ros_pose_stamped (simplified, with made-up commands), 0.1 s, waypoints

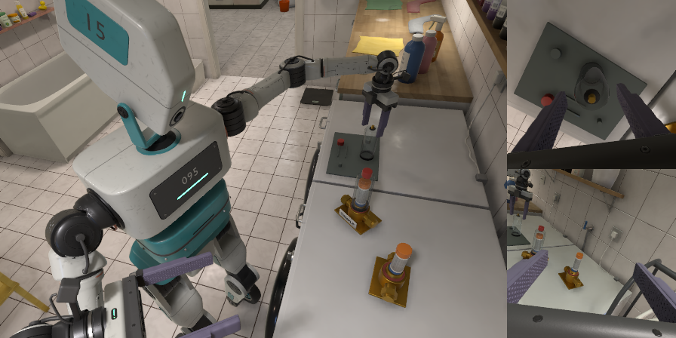R 381 -156 1226, 47 87 -17, 88 -44 20, 128. L 320 713 977, -1 0 -100, 87 -50 0, 74. Base. Camera 602 -267 1702, -50 53 -69, 78 62 -10
right_pose: {position: {x: 0.3813, y: -0.1559, z: 1.2264}, orientation: {x: -0.613, y: -0.455, z: -0.586, w: 0.273}}
right_gripper: {position: 0.1280}
left_pose: {position: {x: 0.3202, y: 0.7126, z: 0.9773}, orientation: {x: -0.866, y: -0.500, z: 0.003, w: 0.000}}
left_gripper: {position: 0.0743}
base: {forward: 0.0000, left: 0.0000, turn_left: 0.000}

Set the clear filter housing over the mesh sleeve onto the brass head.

right_pose: {position: {x: 0.3818, y: -0.1559, z: 1.2262}, orientation: {x: -0.613, y: -0.455, z: -0.586, w: 0.273}}
left_pose: {position: {x: 0.3210, y: 0.7123, z: 0.9361}, orientation: {x: -0.866, y: -0.500, z: 0.002, w: 0.000}}
left_gripper: {position: 0.0683}
base: {forward: -0.0001, left: 0.0000, turn_left: -0.001}
